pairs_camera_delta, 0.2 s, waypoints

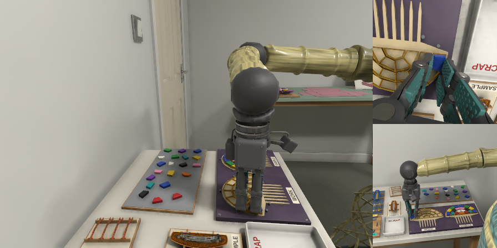R 133 160 479, 4 96 29, -32 29 -90, 17. Camera 338, -4 -96 -29

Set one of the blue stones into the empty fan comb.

position x=+0 y=+3 z=+1 rotation rx=-0.1 ry=+0.0 rz=+0.1 grip=-3
